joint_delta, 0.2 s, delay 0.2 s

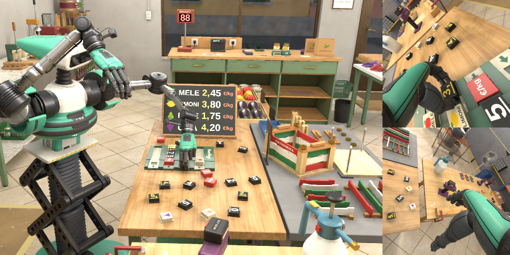R joints 123 35 -66 83 -101 107 -136, 516 -154 461, 0 0 -100, 100 0 0, 96, tips 15 -12 123, 21 106 124, 4 106 125, -13 107 122, -28 104 102. L joints 97 76 -105 104 110 -43 -40, 485 272 30, 2 -1 -100, -56 83 -2, 38, tips 15 -19 124, 24 -72 125, 6 -72 125, -10 -43 56, -22 -42 51. Torso joints 248. Base. Camera 1392 -972 775, -54 77 -35, 82 58 2

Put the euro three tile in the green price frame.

L488572511520526478437511t500506500i500494500m500493500r500501502l501501500 B500500500
